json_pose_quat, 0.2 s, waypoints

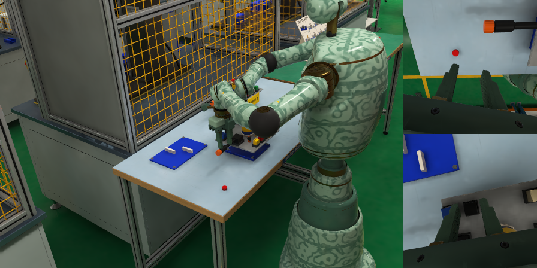R 444 103 140, 41 -10 -91, -23 -97 0, 32. L 367 340 183, 0 0 -100, -48 -88 0, 35. Base. Camera -151 1610 990, 38 -79 -49, -91 -40 -7
{"right": {"position": [0.444, 0.103, 0.140], "rotation": [0.025, 0.969, -0.114, 0.216], "gripper": 0.032}, "left": {"position": [0.367, 0.340, 0.183], "rotation": [0.000, 0.969, -0.245, -0.001], "gripper": 0.035}, "base": [0.000, 0.000, 0.000]}

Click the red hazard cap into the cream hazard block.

{"right": {"position": [0.441, 0.083, 0.183], "rotation": [0.031, 0.974, -0.097, 0.204]}, "left": {"position": [0.363, 0.360, 0.135], "rotation": [0.000, 0.969, -0.247, 0.002]}}
